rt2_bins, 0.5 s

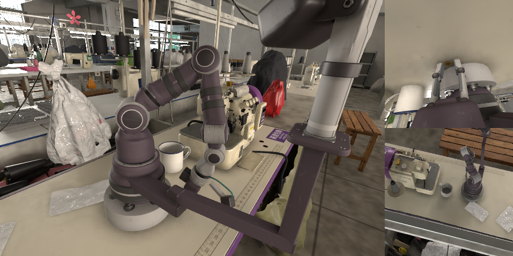R 49 -98 18, -10 39 -91, -97 -24 0, 24. Camera -259 -339 391, 76 53 -37, 59 -81 4

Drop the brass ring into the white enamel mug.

0 128 129 128 128 128 128 229
